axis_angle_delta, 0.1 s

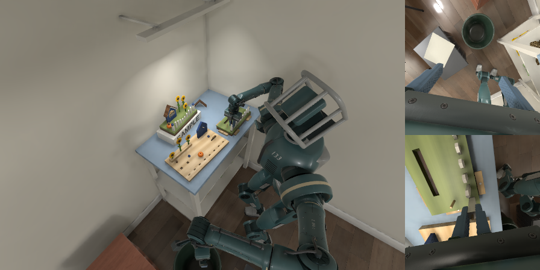R 210 -418 96, 0 0 -100, -74 67 0, 13. L 459 341 239, 0 0 -100, 0 -100 0, 110. Base. Camera 427 508 1060, 0 -66 -75, -100 7 -6

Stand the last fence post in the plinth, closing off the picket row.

right position: 0.1 0.0 -0.4; gripper: 0.0
base: 0.0 0.0 0.0
